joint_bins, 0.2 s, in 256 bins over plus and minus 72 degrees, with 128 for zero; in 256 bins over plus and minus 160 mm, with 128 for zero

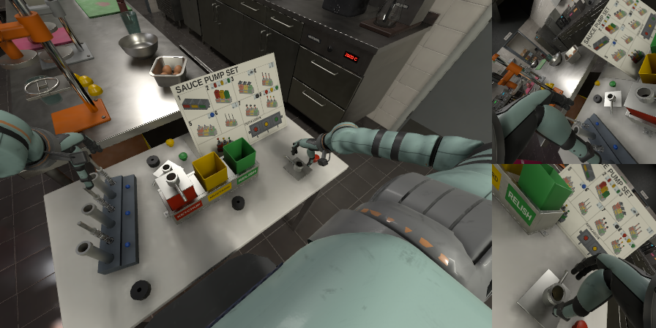R joints -24 77 -5 105 70 -31 20, 325 -501 74, 0 0 -100, 100 6 0, 57, tips 13 5 105, 18 74 105, 3 74 105. L joints 71 47 -56 114 83 -98 88, 477 64 294, 0 0 -100, -94 34 0, 81, tips 13 10 103, 18 -89 104, 3 -90 105. Torso joints 334. Base. Head -36 51. Camera 76 -47 656, 47 -37 -80, -59 -81 3

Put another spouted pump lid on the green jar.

130 126 126 126 128 128 127 181 128 128 128 128 128 128 128 128 128 128 128 128 128 128 128 128 255 128 128 128 128 128 128 128 128 128 128 128 128 128 128 128
